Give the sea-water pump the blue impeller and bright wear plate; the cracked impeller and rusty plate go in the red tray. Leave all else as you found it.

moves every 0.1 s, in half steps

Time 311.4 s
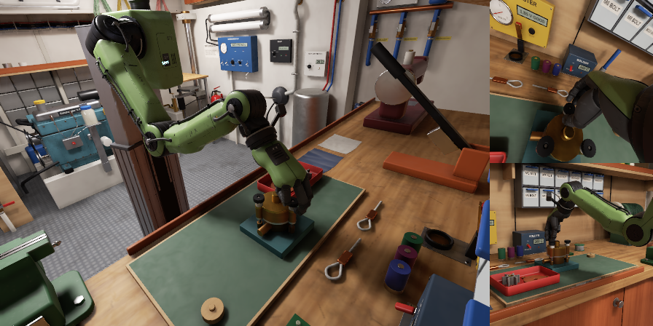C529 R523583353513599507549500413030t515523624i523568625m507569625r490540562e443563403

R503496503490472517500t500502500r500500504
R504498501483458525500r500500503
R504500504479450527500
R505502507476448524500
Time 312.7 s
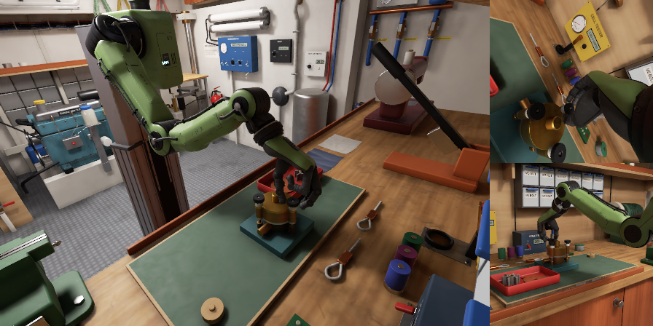C529 R523582354489595469594499465028t515525624i523568625m506568625r490540566e446564406

Rm500495500
Rt500505500i500496500m500495500
Rt500499500i500496500m500495500
Ri500496500m500495500
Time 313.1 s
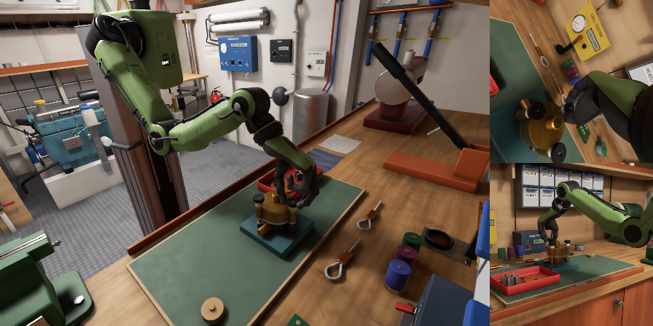C529 R523582354489595469594499465020t515528625i523563625m506562626r490540566e446564406

Rt500502499i501500500m500499499
Rt501518495i499495498m499494497r500500499
Rt503531489i498489496m499488494r500500497
Rt504537484i497484494m499484492
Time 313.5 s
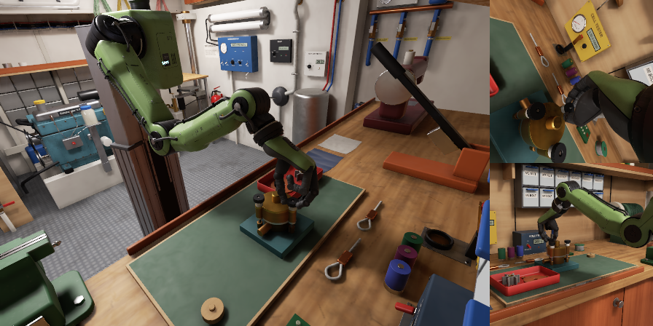C529 R523583354489595469594500465017t515530624i523562625m506561625r490540565e445564406

Rt505535485m499483492r500500497
R503498500503504500500i498483493r500500497
R503498500507508498500
R503498500508512497500t506535484r500500497
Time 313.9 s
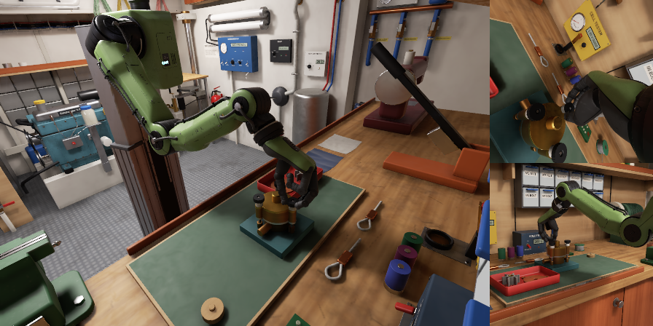C529 R523583354489595472593500463015t514530624i524561625m504559625r490540561e446563406

R503498500508514497500
R503498500510514495500m501486493r500501497
R503498500510514495500
R503498500508514494500
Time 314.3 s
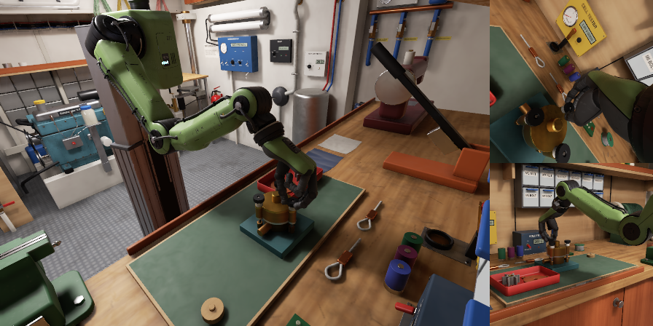C529 R523583354489597479589500454014t513531624i525560625m505559625r490541557e447562405

R503498500508514494500t508535484r500501499
R503498500508514494500
R503498500510514495500
R503498500510514495500t510535484i496484494r500501499
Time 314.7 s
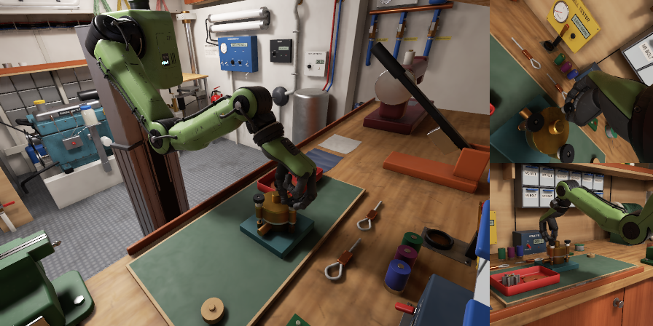C529 R523583354491599486584500445014t511531624i525560624m505559625r490542556e447562404

R503498500508514494500
R503498500508516494500
R501498499508516494500
R503498500505512494500
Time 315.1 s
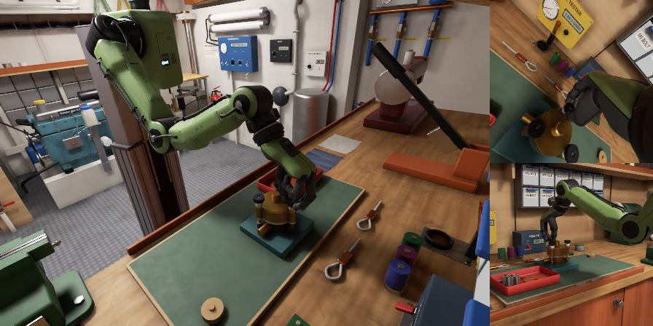C529 R523583354493599492577500437014t512530624i524559625m505560625r490543556e447561404

R503498500503506497500
hold
hold
R503500500503506497500t511536483
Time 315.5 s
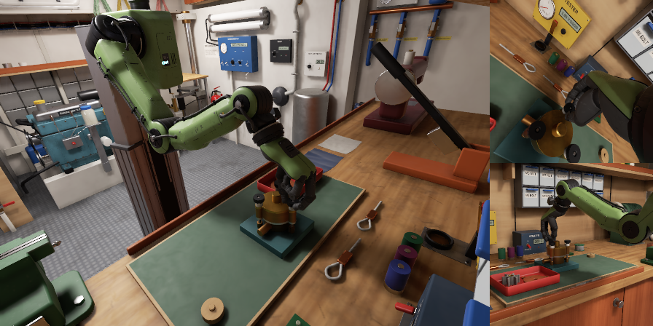C529 R523583354494600494576500435014t512530624i524559625m506560625r490543556e447561404

R504500501505512494500
R503498500507516493500
R503498500508516491500
R503500500507516493500
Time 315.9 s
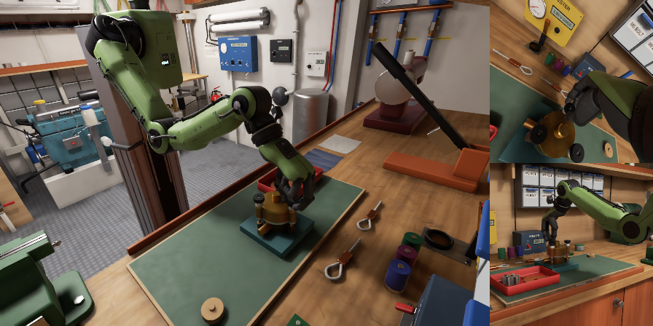C529 R523583354499600498570500428014t511531624i524559625m506560625r490543556e446561403

R503500500507516493500t513536483m500484492
R501500499507516493500
R501500499507516493500
R503500500507516493500
